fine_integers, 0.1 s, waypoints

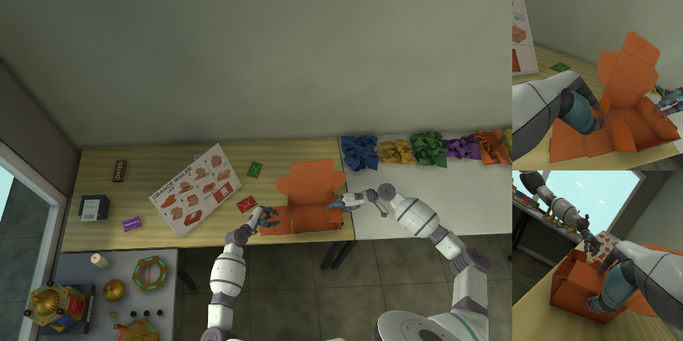R 730 -103 893, 9 51 -86, 16 84 52, 43, tips 22 15 153, 21 101 155, 9 56 79. L 750 196 878, -8 -84 -54, -99 11 -2, 8, tips 21 -38 153, 23 -79 155, 9 -54 93. Base. Camera 130 401 2578, 47 -8 -88, -20 -98 -1
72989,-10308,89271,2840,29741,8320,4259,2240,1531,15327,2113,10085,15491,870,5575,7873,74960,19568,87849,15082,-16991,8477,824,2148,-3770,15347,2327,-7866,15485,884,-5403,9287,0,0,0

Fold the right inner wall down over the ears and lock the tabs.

72902,-10241,88907,2859,29729,8380,2825,2241,4434,14826,2539,6735,14879,867,5577,7862,74960,19704,87608,15260,-16325,8631,814,2151,-3755,15375,2387,-7878,15502,882,-5453,9254,0,17,10
